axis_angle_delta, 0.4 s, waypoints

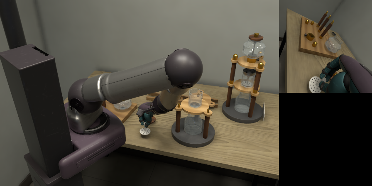R 354 41 74, 3 14 -99, 20 97 14, 4, tips 15 35 124, 23 54 125, 6 54 125, -10 40 60, -21 40 54. Base. Camera -327 -701 848, 56 64 -52, 74 -68 -3

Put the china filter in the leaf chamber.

position: 0.1 0.0 1.4; gripper: 0.0; thumb: 0.0 0.7 -0.1; index: -0.1 -0.3 -0.1; middle: 0.0 -0.3 -0.2; ring: 0.0 0.1 -0.2; little: 0.0 0.1 -0.2
